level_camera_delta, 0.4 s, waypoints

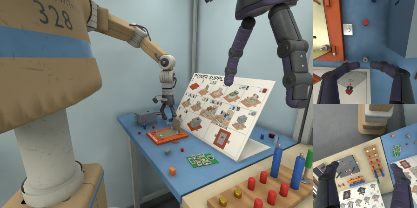R 142 41 243, 0 100 0, -6 0 100, 126, tips 0 -74 146, 0 74 147. L 54 327 832, 0 100 0, -53 0 85, 21, tips 0 19 129, 0 -18 130. Base. Camera 350, -1 27 96, 100 3 0

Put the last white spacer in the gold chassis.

R500500500 L500524500500500500490t500494500i500506500 B500500500
